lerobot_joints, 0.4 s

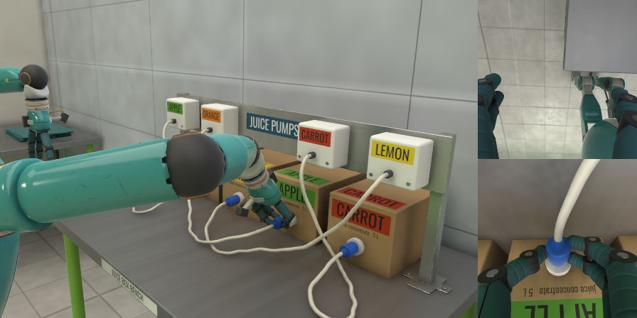R joints 119 80 -94 97 78 -53 -42, 668 -298 54, 55 3 -84, -4 100 1, 20, tips 0 -18 144, 12 19 146, -12 19 146. L joints 102 111 -48 136 -59 96 -34, 321 309 140, 0 1 -100, 0 -100 -1, 126, tips 0 75 145, 12 -74 147, -12 -74 147. Torso joints 379. Base. Camera -28 -938 469, 64 72 -27, 75 -66 1
{"right_j1.pos": 118.7, "right_j2.pos": 79.9, "right_j3.pos": -94.0, "right_j4.pos": 96.5, "right_j5.pos": 78.3, "right_j6.pos": -53.2, "right_j7.pos": -41.7, "right_grip.pos": 16, "right_thumb_x.pos": 0.0, "right_thumb_y.pos": -18.1, "right_thumb_z.pos": 144.3, "right_index_x.pos": 11.5, "right_index_y.pos": 19.1, "right_index_z.pos": 145.6, "right_middle_x.pos": -11.5, "right_middle_y.pos": 18.6, "right_middle_z.pos": 146.0, "left_j1.pos": 102.1, "left_j2.pos": 110.7, "left_j3.pos": -47.8, "left_j4.pos": 136.4, "left_j5.pos": -59.2, "left_j6.pos": 96.3, "left_j7.pos": -33.5, "left_grip.pos": 100, "left_thumb_x.pos": 0.0, "left_thumb_y.pos": 75.1, "left_thumb_z.pos": 145.4, "left_index_x.pos": 11.5, "left_index_y.pos": -74.1, "left_index_z.pos": 146.5, "left_middle_x.pos": -11.5, "left_middle_y.pos": -74.1, "left_middle_z.pos": 146.5, "t1.pos": 378.6, "forward.pos": 0.0, "left.pos": 0.0, "turn_left.pos": 0.0}

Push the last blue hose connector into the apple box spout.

{"right_j1.pos": 118.5, "right_j2.pos": 75.7, "right_j3.pos": -95.2, "right_j4.pos": 89.2, "right_j5.pos": 80.7, "right_j6.pos": -51.4, "right_j7.pos": -45.4, "right_grip.pos": 4, "right_thumb_x.pos": 0.0, "right_thumb_y.pos": 13.2, "right_thumb_z.pos": 127.3, "right_index_x.pos": 11.5, "right_index_y.pos": -5.9, "right_index_z.pos": 134.9, "right_middle_x.pos": -11.5, "right_middle_y.pos": -7.5, "right_middle_z.pos": 134.4, "left_j1.pos": 101.9, "left_j2.pos": 110.0, "left_j3.pos": -48.1, "left_j4.pos": 135.9, "left_j5.pos": -59.7, "left_j6.pos": 96.4, "left_j7.pos": -33.5, "left_grip.pos": 100, "left_thumb_x.pos": 0.0, "left_thumb_y.pos": 75.1, "left_thumb_z.pos": 145.4, "left_index_x.pos": 11.5, "left_index_y.pos": -74.1, "left_index_z.pos": 146.5, "left_middle_x.pos": -11.5, "left_middle_y.pos": -74.1, "left_middle_z.pos": 146.5, "t1.pos": 379.1, "forward.pos": -0.3, "left.pos": 0.0, "turn_left.pos": 0.0}
